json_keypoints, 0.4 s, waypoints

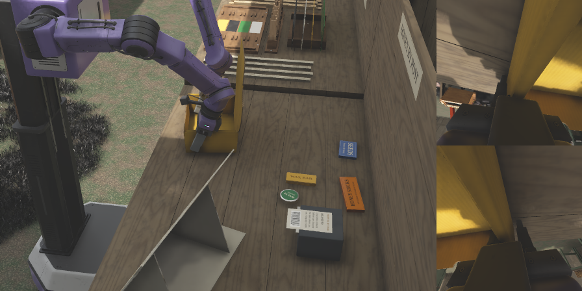R 465 -112 32, -37 -4 -93, 14 -99 -1, 32. L 432 129 23, -34 -5 -94, 14 -99 0, 13. Base. Camera 749 -1527 1011, -12 82 -56, 99 15 0
{"right": {"points": [509.7, -106.8, 143.5, 461.6, -86.1, 32.5, 469.1, -137.3, 31.7]}, "left": {"points": [473.6, 134.9, 135.1, 434.8, 112.4, 22.6, 430.1, 145.4, 22.6]}, "base": [0.0, 0.0, 0.000]}

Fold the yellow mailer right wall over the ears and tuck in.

{"right": {"points": [512.1, -107.6, 138.5, 464.8, -92.8, 27.1, 471.0, -135.9, 27.2]}, "left": {"points": [477.2, 135.8, 124.6, 433.8, 116.0, 13.7, 430.0, 143.0, 13.7]}}
